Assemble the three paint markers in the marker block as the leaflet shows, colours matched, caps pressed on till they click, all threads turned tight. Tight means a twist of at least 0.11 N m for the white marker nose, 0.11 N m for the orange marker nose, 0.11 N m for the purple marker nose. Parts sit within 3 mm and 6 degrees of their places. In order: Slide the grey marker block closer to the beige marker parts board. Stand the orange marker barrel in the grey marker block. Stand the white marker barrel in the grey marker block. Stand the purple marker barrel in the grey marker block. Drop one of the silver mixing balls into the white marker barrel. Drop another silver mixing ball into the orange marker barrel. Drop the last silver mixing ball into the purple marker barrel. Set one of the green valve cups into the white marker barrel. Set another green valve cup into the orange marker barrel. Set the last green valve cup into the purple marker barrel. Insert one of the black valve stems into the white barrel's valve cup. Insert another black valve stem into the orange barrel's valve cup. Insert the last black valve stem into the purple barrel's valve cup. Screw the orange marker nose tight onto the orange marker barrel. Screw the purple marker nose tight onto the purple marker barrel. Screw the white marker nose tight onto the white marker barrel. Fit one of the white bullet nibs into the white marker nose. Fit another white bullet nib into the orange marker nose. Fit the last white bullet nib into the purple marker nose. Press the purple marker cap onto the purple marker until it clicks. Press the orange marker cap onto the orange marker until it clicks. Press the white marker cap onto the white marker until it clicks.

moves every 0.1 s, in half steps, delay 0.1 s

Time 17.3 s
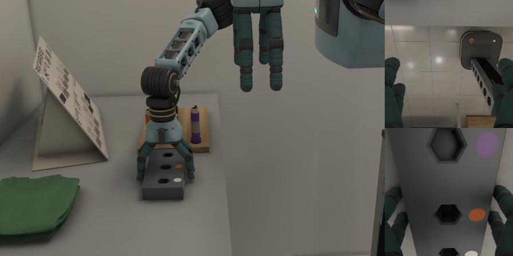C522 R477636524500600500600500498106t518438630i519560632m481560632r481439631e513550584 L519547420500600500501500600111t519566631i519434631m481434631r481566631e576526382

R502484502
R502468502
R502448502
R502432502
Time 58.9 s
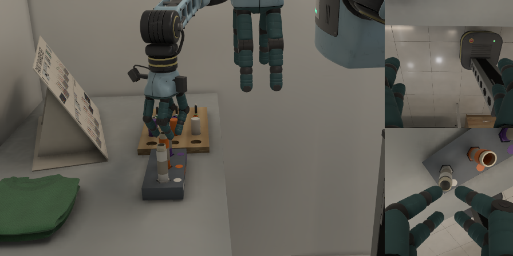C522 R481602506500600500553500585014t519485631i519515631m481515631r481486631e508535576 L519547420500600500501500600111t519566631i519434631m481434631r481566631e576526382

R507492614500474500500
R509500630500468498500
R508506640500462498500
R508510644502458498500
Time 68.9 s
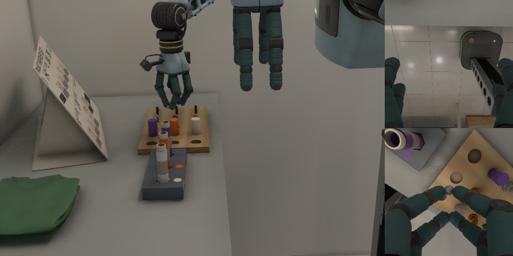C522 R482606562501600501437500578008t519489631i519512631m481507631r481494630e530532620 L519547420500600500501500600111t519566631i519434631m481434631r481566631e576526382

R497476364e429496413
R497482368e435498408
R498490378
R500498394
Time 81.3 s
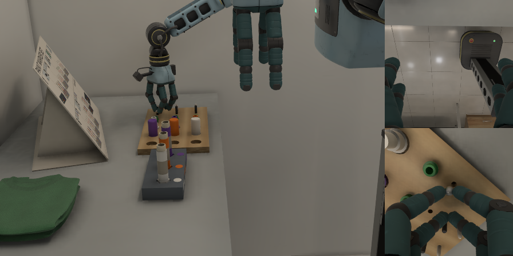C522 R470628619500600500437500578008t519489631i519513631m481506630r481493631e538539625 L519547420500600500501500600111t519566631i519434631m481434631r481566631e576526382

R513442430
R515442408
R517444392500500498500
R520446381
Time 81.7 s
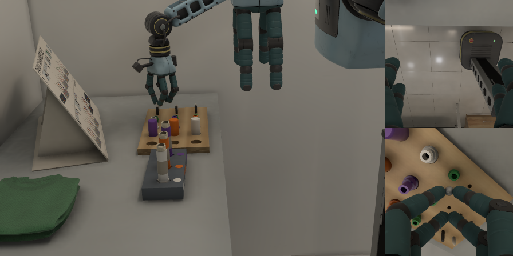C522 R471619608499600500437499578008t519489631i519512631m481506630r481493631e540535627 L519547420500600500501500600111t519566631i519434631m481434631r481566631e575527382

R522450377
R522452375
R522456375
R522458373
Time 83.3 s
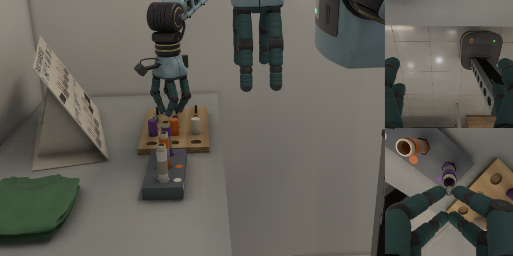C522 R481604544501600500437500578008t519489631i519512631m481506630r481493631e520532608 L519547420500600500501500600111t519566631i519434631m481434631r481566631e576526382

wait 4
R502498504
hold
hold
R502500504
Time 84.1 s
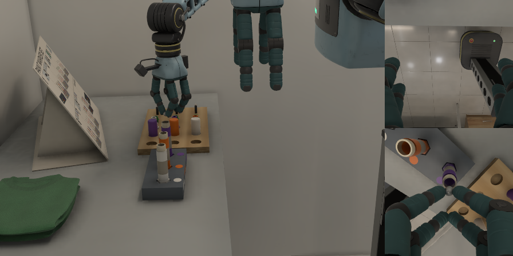C522 R481604544500600500437500578008t519489631i519512631m481506630r481493631e520532608 L519547420500600500501500600111t519566631i519434631m481434631r481566631e576526382

hold
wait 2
R500508500
R500516498
R500518498
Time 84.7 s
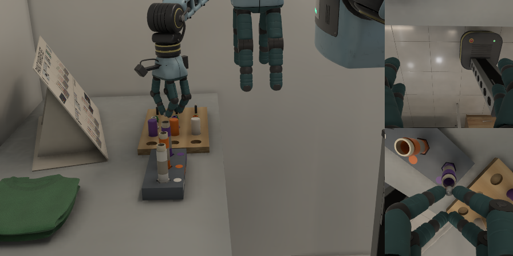C522 R481605544500600500437500578008t519489631i519512631m481506630r481493631e520532608 L519547420500600500501500600111t519566631i519434631m481434631r481566631e576526382

R500516498
hold
hold
hold
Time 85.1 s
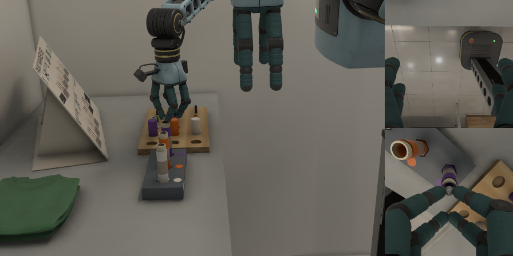C522 R481607544501600500437500578008t519489631i519512631m481506630r481493631e519533607 L519547420500600500501500600111t519566631i519434631m481434631r481566631e576526382

R502500502
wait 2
Rt500501499i500498499m500498499r500502499
Rt500499500i500499500m500499500r500499500
Rt500498500i500502500m500502500r500498500
Rt500496500i500505500m500505500r500496500
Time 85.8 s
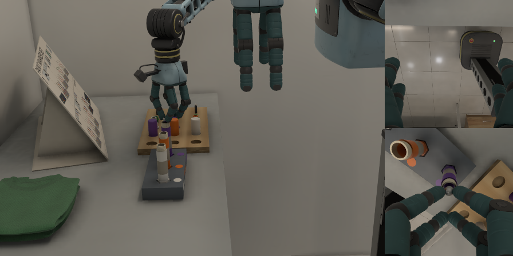C522 R481608544500600500437500578009t519488631i519513631m481506631r481492631e519534607 L519547420500600500501500600111t519566631i519434631m481434631r481566631e576526382

Rt500493500i500508500m500512500r500490500
Ri500505500m500511500
Ri500503500m500509500r500493500
Rr500496500
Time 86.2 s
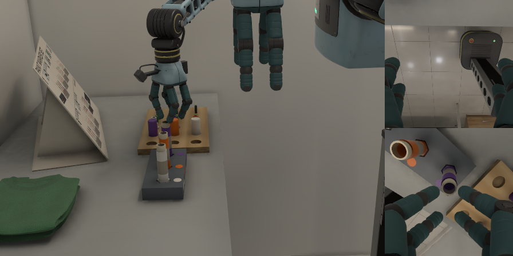C522 R481608544500600500437500578022t519481631i519519631m481516631r481483631e519534607 L519547420500600500501500600111t519566631i519434631m481434631r481566631e576526382

R502492502
R502476502
R505464508
R506458518
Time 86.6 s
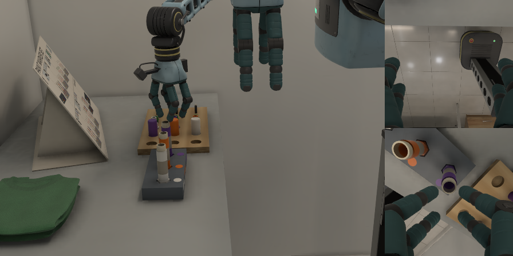C522 R481606544500600500437500578023t519480631i519519631m481519631r481481631e519533607 L519547420500600500501500600111t519566631i519434631m481434631r481566631e576526382

R512466539
R516478565
R525494592
R529506612
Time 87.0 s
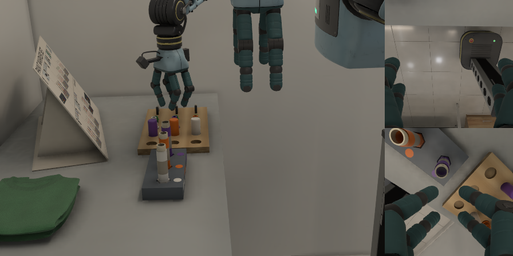C522 R482601550500600500437500578023t519480631i519519631m481520631r481481631e522531612 L519547420500600500501500600111t519566631i519434631m481434631r481566631e576526382

R535516625
R535524629e587494572
R535530629
R535534629
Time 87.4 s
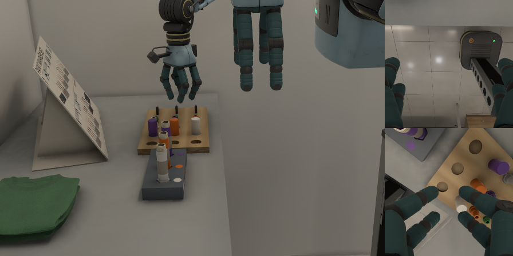C522 R487603569500600500437500578023t519480631i519519631m481520631r481481631e535531624 L519547420500600500501500600111t519566631i519434631m481434631r481566631e576526382

R535538627
R535542627
R535546625
R534550623
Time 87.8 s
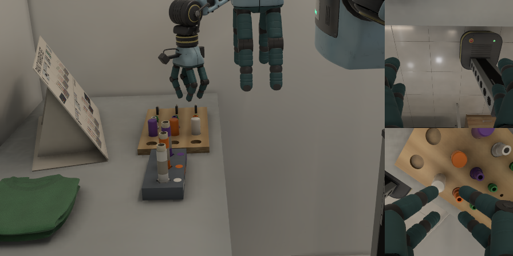C522 R492609589500600499437501578023t519480631i519520631m481520631r481481631e549531632 L519547420500600500501500600111t519566631i519434631m481434631r481566631e575527382

R531552613
R528554598
R522550576
R515544551
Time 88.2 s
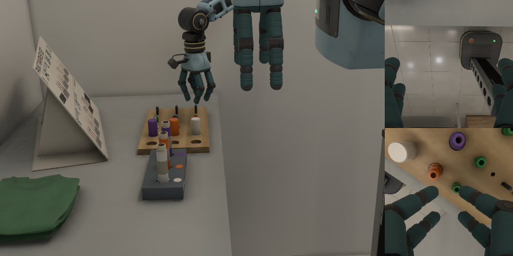C522 R497618607501600499437501578023t519480631i519520631m481520631r481480631e560532636 L519547420500600500501500600111t519566631i519434631m481434631r481566631e575527382

R509530529
R505518514
hold
hold
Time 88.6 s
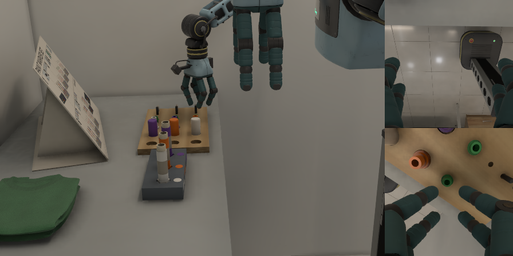C522 R498623612501600500437500578023t519480631i519520631m481520631r481480631e561532636 L519547420500600500501500600111t519566631i519434631m481434631r481566631e575527382

hold
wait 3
R502498496
hold
hold
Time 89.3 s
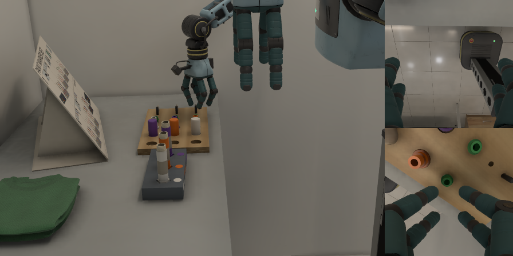C522 R498623612501600500437500578023t519480631i519520631m481520631r481480631e561532636 L519547420500600500501500600111t519566631i519434631m481434631r481566631e575527382

hold
hold
R502514500
R504528498
R504540498
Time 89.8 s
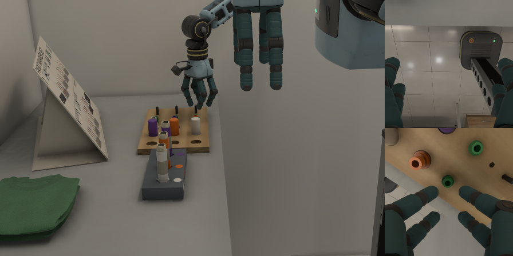C522 R498624611500600500437500578023t519480631i519520631m481520631r481480631e561532636 L519547420500600500501500600111t519566631i519434631m481434631r481566631e575527382

R504542498500500502500
R502534500
R502524500
hold
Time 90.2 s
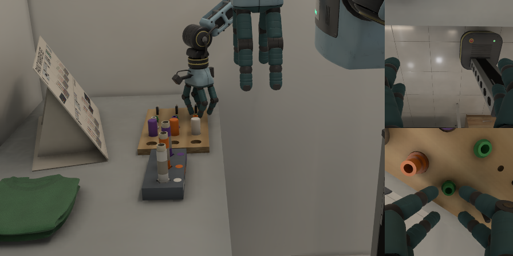C522 R498630611500600500437500578023t519480631i519520631m481520631r481480631e559534635 L519547420500600500501500600111t519566631i519434631m481434631r481566631e575527382

hold
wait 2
Rt500504500i500495500m500496500r500504500
hold
Rt500504500i500495500m500496500r500504500
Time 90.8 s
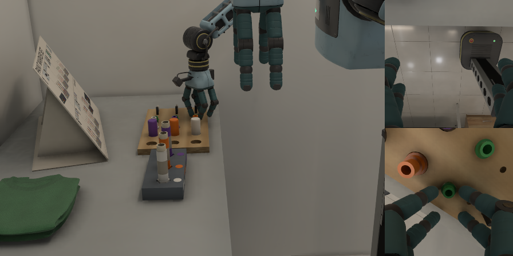C522 R498631611500600500437500578022t519481631i519519631m481519631r481481631e558535635 L519547420500600500501500600111t519566631i519434631m481434631r481566631e575527382

Rt500504500i500495500m500496500r500504500
Rt500504500i500495500m500496500r500504500
Rt500504500i500495500m500496500r500504500
Rt500499500i500500499m500496500r500504500
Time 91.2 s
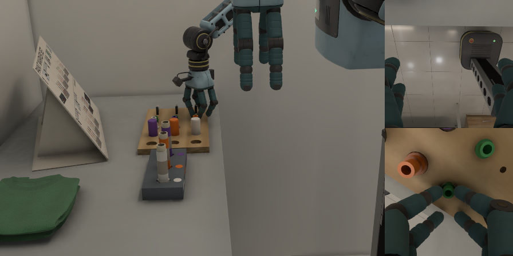C522 R498631611500600500437500578011t519486631i519513631m481514631r481486631e558535635 L519547420500600500501500600111t519566631i519434631m481434631r481566631e575527382

Ri500500499m500496500r500504500
Rm500496500r500504500
Rm500496500r500504500
R502500500m500496500r500504500
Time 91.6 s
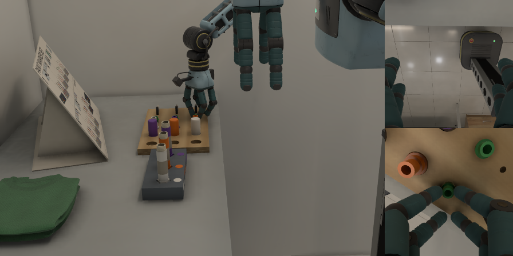C522 R498631611500600500437500578013t519485631i519514631m481510631r481491631e558535635 L519547420500600500501500600111t519566631i519434631m481434631r481566631e575527382

Rm500496500r500504500
Rt500503499i500496499m500497499r500503499
Rt500506498i500491497m500493496r500508496
Rt500509497i500486495m500488494r500512494
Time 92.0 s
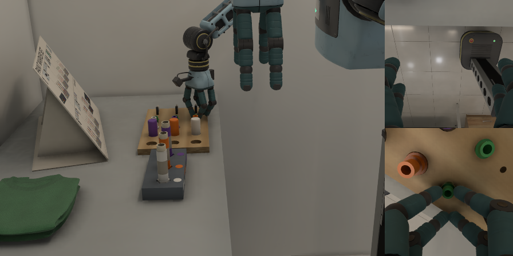C522 R498631611500600500437500578011t519486631i519513631m481507631r481493631e558535635 L519547420500600500501500600111t519566631i519434631m481434631r481566631e575527382

Rr500512494
R502496500t500508497
R502482500
R500466500
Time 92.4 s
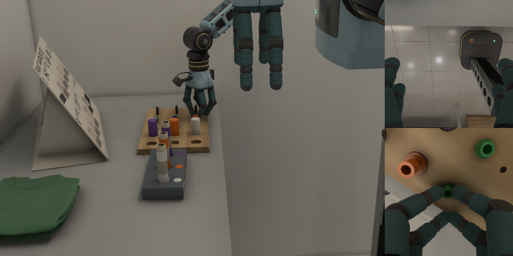C522 R498631611500600500437500578008t519487630i519511631m481506630r481494630e558535635 L519547420500600500501500600111t519566631i519434631m481434631r481566631e575527382

R499448494
R499434486
R494426462
R492426437e486486497
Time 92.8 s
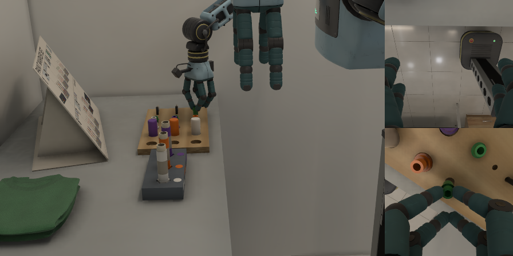C522 R498623610499600500437500578008t519487630i519511631m481506630r481494630e561533636 L519547420500600500501500600111t519566631i519434631m481434631r481566631e575527382

R487430409e465488491
R483436391e448488487
R482442379
R482448375
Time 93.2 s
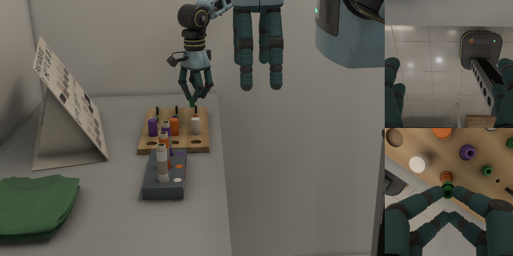C522 R496612596500600500437499578008t519487630i519511631m481506630r481494630e557531635 L519547420500600500501500600111t519566631i519434631m481434631r481566631e575526382

R481454371
R481460369
R479464367
R481466367
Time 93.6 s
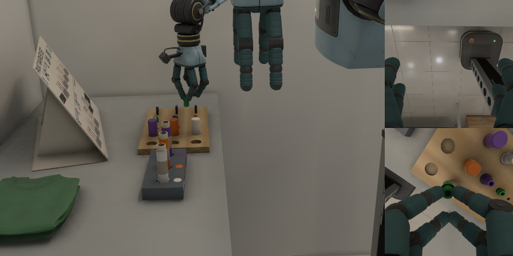C522 R492605576500600501437499578008t519487630i519511631m481506630r481494630e545530630 L519547420500600500501500600111t519566631i519434631m481434631r481566631e575527382

R481468365
R481472367
R481474365498500500500e411494412
R481478365e416492406
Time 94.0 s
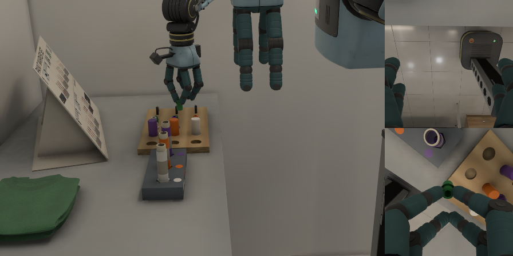C522 R488601555500600501437499578008t519487630i519511631m481506630r481494630e530530620 L519547420500600500501500600111t519566631i519434631m481434631r481566631e575527382

R479480365
R479484365
R481488365
R481492367
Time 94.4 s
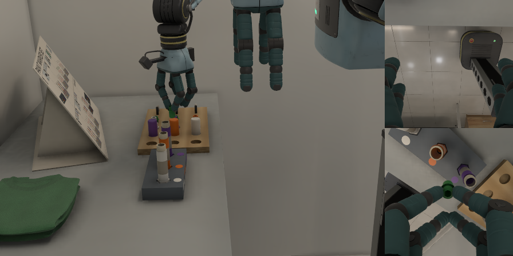C522 R485598533500600501437500578008t519487630i519511631m481506630r481494630e517530604 L519547420500600500501500600111t519566631i519434631m481434631r481566631e575527382

R484500379
R486506395
R491514425
R493518452
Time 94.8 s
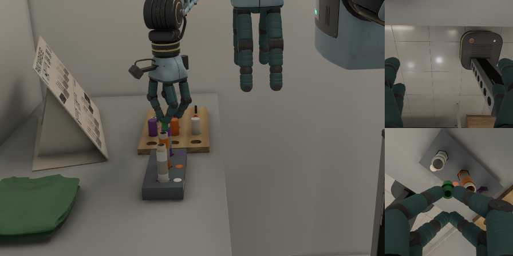C522 R482598514501600501437500578008t519487630i519511631m481506630r481494630e509531586 L519547420500600500501500600111t519566631i519434631m481434631r481566631e575527382

R496514476
hold
hold
hold
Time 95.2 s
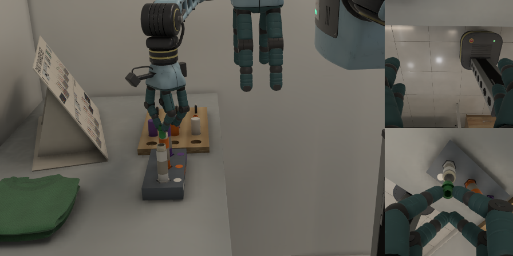C522 R481600509500600500437500578008t519487630i519511631m481506630r481494630e508532580 L519547420500600500501500600111t519566631i519434631m481434631r481566631e575527382

R502500502
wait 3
R503500506
hold
hold
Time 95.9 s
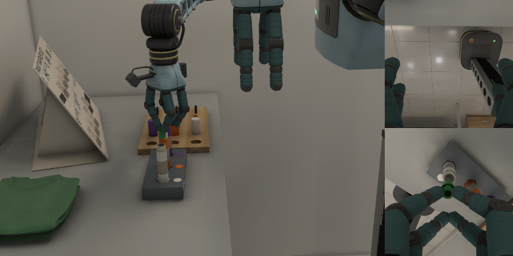C522 R481600509500600500437500578008t519487630i519511631m481506630r481494630e508532580 L519547420500600500501500600111t519566631i519434631m481434631r481566631e575527382

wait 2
R498506500
R496514498
R496518498502500500500
R498518498
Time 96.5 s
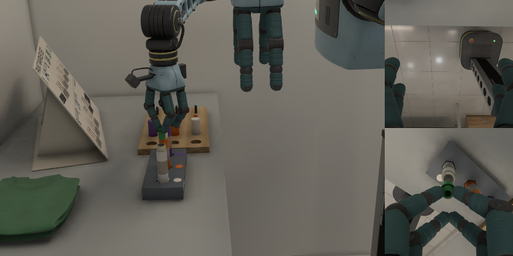C522 R481601509500600500437500578008t519487630i519511631m481506630r481494630e508533580 L519547420500600500501500600111t519566631i519434631m481434631r481566631e575527382

R500518500
R500520502500500502500
R502522502
R502524502
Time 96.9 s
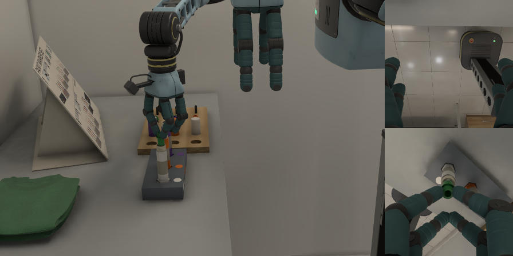C522 R480604509500600501437499578008t519487630i519511631m481506630r481494630e508534578 L519547420500600500501500600111t519566631i519434631m481434631r481566631e575527382

R502520502
R502514502
hold
hold
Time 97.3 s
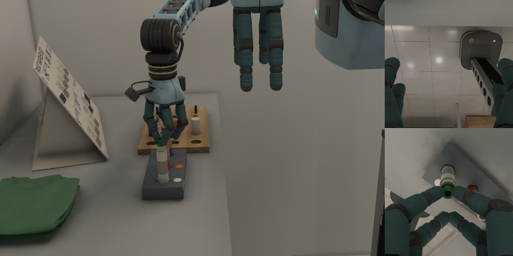C522 R480608509500600501437499578008t519487630i519511631m481506630r481494630e508536578 L519547420500600500501500600111t519566631i519434631m481434631r481566631e575527382

hold
hold
Rt500504499i500494498m500494498r500506498
Rt500501500i500501500m500501500r500501500
Rt500498500i500502500m500502500r500498500
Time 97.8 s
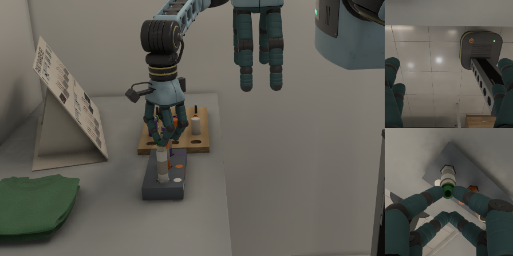C522 R480608509500600501437499578009t519487631i519512631m481506631r481494631e508536578 L519547420500600500501500600111t519566631i519434631m481434631r481566631e575527382

Rt500496500i500504500m500504500r500496500
Rt500492500i500506500m500510500r500488500
Ri500506500m500510500
Rt500498500i500504500m500508500r500491500
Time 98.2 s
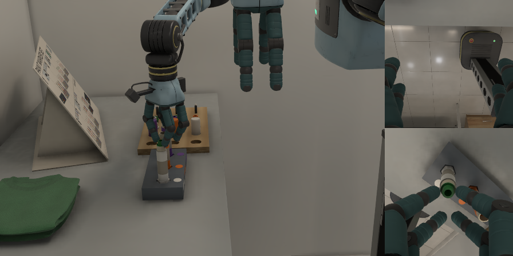C522 R480608509500600501437499578020t519481631i519517631m481513631r481487631e508536578 L519547420500600500501500600111t519566631i519434631m481434631r481566631e575527382

Rm500505500
R502492502
R502478502
R503466510
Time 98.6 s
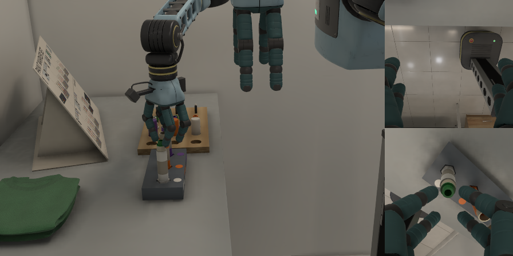C522 R480608509500600501437499578023t519480631i519519631m481519631r481481631e508536578 L519547420500600500501500600111t519566631i519434631m481434631r481566631e575527382

R502460522
R504466544
R505476570
R503486596
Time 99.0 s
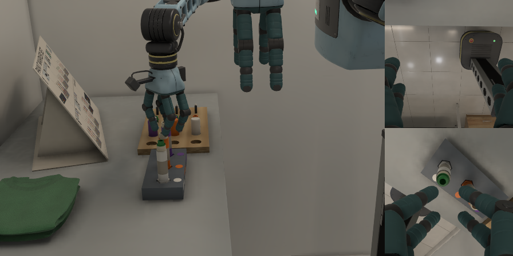C522 R480602512499600501437499578023t519480631i519519631m481519631r481481631e508533581 L519547420500600500501500600111t519566631i519434631m481434631r481566631e575527382

R503496616
R505504628500500498500
R507512634
R507516636
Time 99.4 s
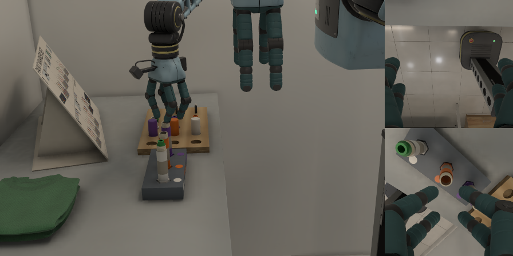C522 R480601530499600500437499578023t519480631i519519631m481519631r481481631e513532596 L519547420500600500501500600111t519566631i519434631m481434631r481566631e575527382

R507518636e557494591
R507520636
R507522634
R507524634
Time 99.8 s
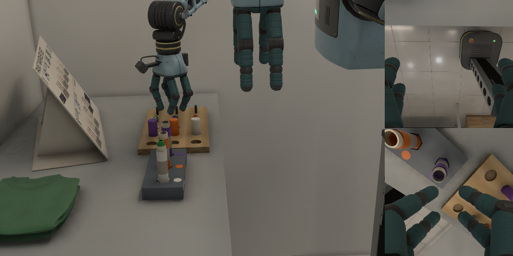C522 R481604551500600500437500578023t519480631i519519631m481519631r481481631e522531611 L519547420500600500501500600111t519566631i519434631m481434631r481566631e576527382

R507526634
R507528634
R507530634
R505530632500500500500
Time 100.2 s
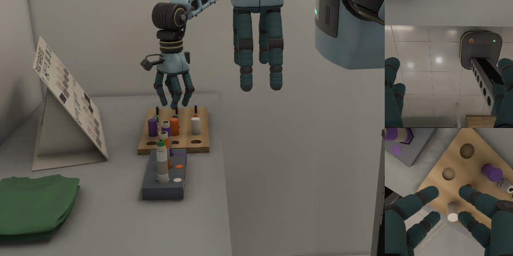C522 R482609572500600500437500578023t519480631i519519631m481519631r481481631e533532623 L519547420500600500501500600111t519566631i519434631m481434631r481566631e576527382

R505532632
R507536630
R507538630e549498525
R506540620
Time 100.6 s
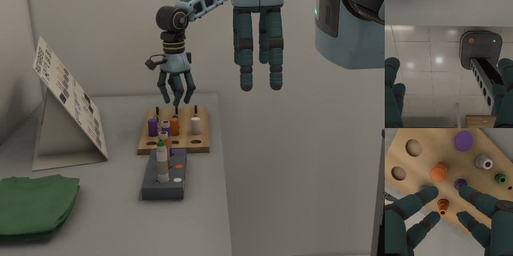C522 R482614593500600500437500578023t519480631i519519631m481519631r481481631e543533629 L519547420500600500501500600111t519566631i519434631m481434631r481566631e575527382

R506542606
R504540582
R504536556
R503526532
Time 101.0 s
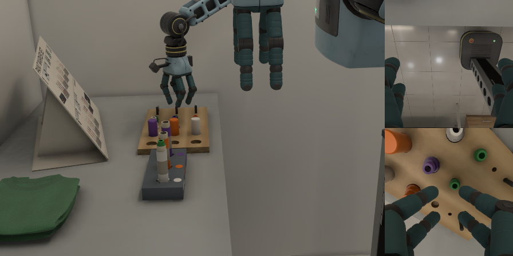C522 R483621609500600500437501578023t519480631i519519631m481520631r481481631e548533632 L519547420500600500501500600111t519566631i519434631m481434631r481566631e576526382

R504516516
R503506506
hold
hold
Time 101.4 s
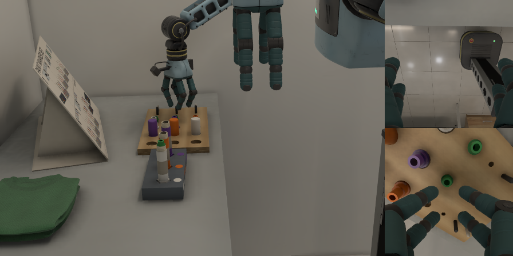C522 R483623612500600500437500578023t519480631i519519631m481520631r481481631e549534632 L519547420500600500501500600111t519566631i519434631m481434631r481566631e576526382

hold
hold
hold
R502498496
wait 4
